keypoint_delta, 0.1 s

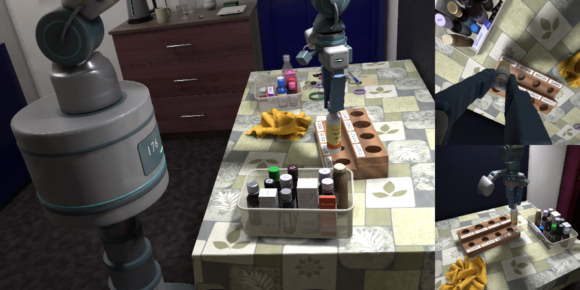R 214 426 982, -2 100 0, -6 0 100, 23. Base. Camera 625, -7 45 89, 99 15 0

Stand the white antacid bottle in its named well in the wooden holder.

R518524510504501507504500498 B500500500
